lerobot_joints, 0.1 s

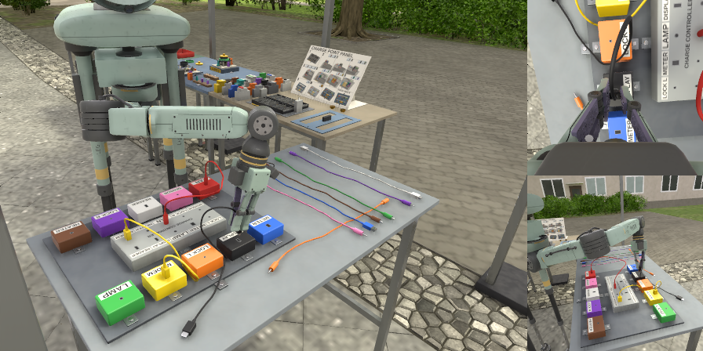R joints 22 107 -89 92 -83 104 -37, 731 167 100, 8 -26 -96, -96 -27 0, 17. Torso joints 617. Base. Camera 1465 -74 628, -82 34 -46, 37 93 3
{"j1.pos": 21.8, "j2.pos": 106.8, "j3.pos": -88.6, "j4.pos": 91.7, "j5.pos": -82.6, "j6.pos": 103.7, "j7.pos": -36.8, "grip.pos": 14, "t1.pos": 617.5, "forward.pos": 0.0, "left.pos": 0.0, "turn_left.pos": 0.0}

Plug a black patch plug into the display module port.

{"j1.pos": 22.5, "j2.pos": 106.4, "j3.pos": -88.7, "j4.pos": 92.8, "j5.pos": -83.8, "j6.pos": 102.6, "j7.pos": -40.5, "grip.pos": 7, "t1.pos": 617.5, "forward.pos": 0.0, "left.pos": -0.1, "turn_left.pos": 0.0}
